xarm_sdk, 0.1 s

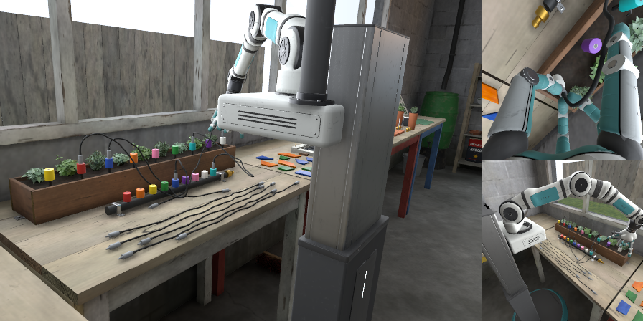R 643 -369 169, 10 21 -97, 98 -19 6, 14, tips 0 -16 132, 100 -33 140, 9 11 131, -8 13 133, -91 -29 145. Base. Camera -383 826 455, 59 -77 -25, -78 -62 5
arm.set_servo_cartesian([643.1, -369.3, 168.7, 176.6, -13.0, 80.1])
arm.set_gripper_position(77)
arm.move_thumb(0.0, -15.7, 131.9)
arm.move_index(99.9, -32.7, 139.9)
arm.move_middle(8.9, 11.3, 130.8)
arm.move_ring(-8.3, 13.0, 132.8)
arm.move_little(-91.3, -29.3, 144.6)
base.move(0.0, 0.0, 0.0)

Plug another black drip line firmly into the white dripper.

arm.set_servo_cartesian([642.0, -370.3, 173.2, 178.2, -5.6, 85.3])
arm.set_gripper_position(79)
arm.move_thumb(0.0, -15.6, 131.8)
arm.move_index(104.9, -34.7, 135.9)
arm.move_middle(8.4, 11.0, 131.3)
arm.move_ring(-8.4, 13.0, 132.7)
arm.move_little(-99.3, -32.3, 139.6)
